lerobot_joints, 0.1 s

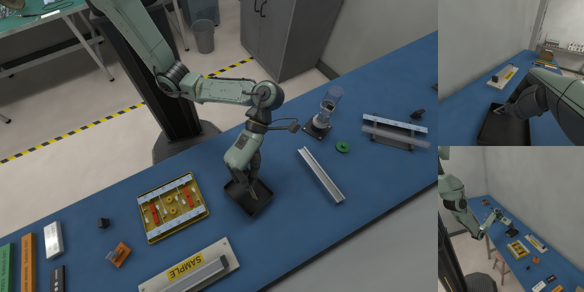R joints -49 15 92 -54 -101 112, 566 262 101, 49 4 -87, 34 -93 15, 0, tips 19 50 149, 22 63 151, 8 54 76, -14 51 67. Torso joints 677. Camera 736 188 689, -48 2 -88, 22 97 -9
{"j1.pos": -48.6, "j2.pos": 15.1, "j3.pos": 92.3, "j4.pos": -53.9, "j5.pos": -100.6, "j6.pos": 112.0, "grip.pos": 0, "thumb_x.pos": 18.7, "thumb_y.pos": 49.9, "thumb_z.pos": 148.7, "index_x.pos": 22.2, "index_y.pos": 63.1, "index_z.pos": 150.6, "middle_x.pos": 8.5, "middle_y.pos": 53.5, "middle_z.pos": 75.5, "ring_x.pos": -13.9, "ring_y.pos": 51.5, "ring_z.pos": 67.3, "t1.pos": 677.0}

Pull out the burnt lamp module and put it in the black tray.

{"j1.pos": -48.7, "j2.pos": 15.1, "j3.pos": 91.5, "j4.pos": -53.8, "j5.pos": -100.2, "j6.pos": 112.6, "grip.pos": 0, "thumb_x.pos": 24.7, "thumb_y.pos": 76.5, "thumb_z.pos": 137.2, "index_x.pos": 28.0, "index_y.pos": 33.9, "index_z.pos": 137.0, "middle_x.pos": 8.4, "middle_y.pos": 53.5, "middle_z.pos": 75.5, "ring_x.pos": -13.9, "ring_y.pos": 52.0, "ring_z.pos": 66.8, "t1.pos": 676.9}
